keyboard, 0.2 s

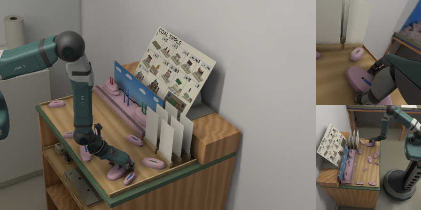R -58 1136 1306, 15 92 35, 94 -3 -34, 44, tips 15 6 124, 15 87 125, 6 43 74. Camera 1161, 4 54 84, 100 -7 0

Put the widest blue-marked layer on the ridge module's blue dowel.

> f2 x5 thumb 0 2 0 index 0 -3 0
